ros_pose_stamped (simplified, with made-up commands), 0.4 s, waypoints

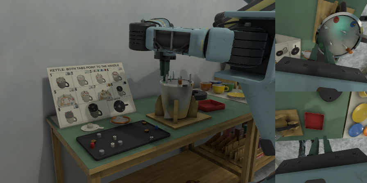R 393 -329 297, -1 0 -100, 1 -100 0, 16. L 513 22 228, 0 0 -100, -98 19 0, 21. Base. Camera -159 874 395, 69 -68 -23, -70 -71 0
right_pose: {position: {x: 0.3933, y: -0.3288, z: 0.2969}, orientation: {x: -1.000, y: -0.003, z: 0.006, w: 0.000}}
right_gripper: {position: 0.0159}
left_pose: {position: {x: 0.5131, y: 0.0224, z: 0.2276}, orientation: {x: 0.637, y: -0.770, z: 0.000, w: 0.003}}
left_gripper: {position: 0.0210}
base: {forward: 0.0000, left: 0.0000, turn_left: 0.000}

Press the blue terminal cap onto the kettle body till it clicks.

right_pose: {position: {x: 0.3930, y: -0.3290, z: 0.2967}, orientation: {x: -1.000, y: -0.003, z: 0.006, w: 0.000}}
left_pose: {position: {x: 0.5005, y: 0.0439, z: 0.2621}, orientation: {x: 0.715, y: -0.699, z: -0.002, w: 0.007}}
left_gripper: {position: 0.0290}
base: {forward: -0.0001, left: 0.0000, turn_left: 0.000}
